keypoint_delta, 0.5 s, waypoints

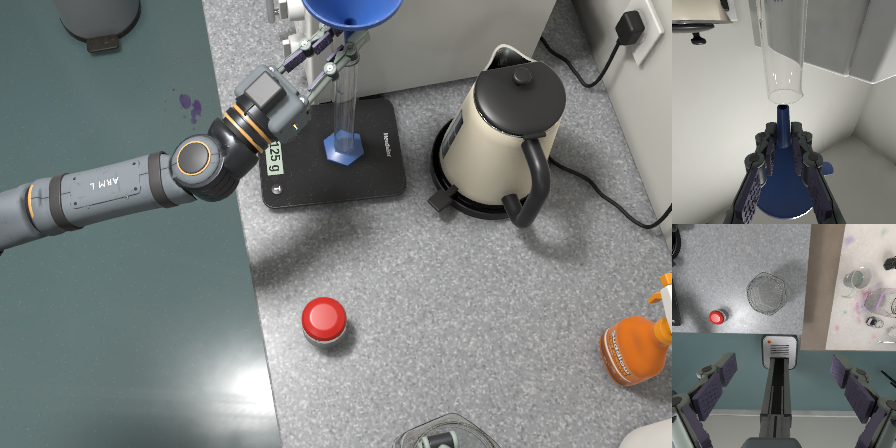R 93 619 -17, 0 100 0, 21 0 -98, 106. L 20 740 527, 72 -26 65, -67 0 74, 17. Camera 1060, 1 93 36, 100 -1 0

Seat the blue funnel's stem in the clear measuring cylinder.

R500500499500500500500500500 L498511500513501487490501512
